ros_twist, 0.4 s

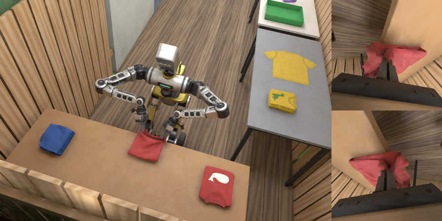R 391 -55 832, 51 31 -80, -86 21 -46, 4. L 395 86 831, 49 -34 -80, 87 17 46, 4. Base. Camera 1342 314 2322, -61 -14 -78, -32 95 7

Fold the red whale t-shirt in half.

right_twist: {linear: {x: 0.002, y: -0.001, z: -0.005}, angular: {x: 0.00, y: 0.00, z: 0.00}}
right_gripper: {position: 0.001}
left_twist: {linear: {x: -0.001, y: 0.000, z: -0.004}, angular: {x: 0.00, y: 0.00, z: 0.00}}
left_gripper: {position: 0.003}
cmd_vel: {linear: {x: 0.000, y: 0.000}, angular: {z: 0.000}}
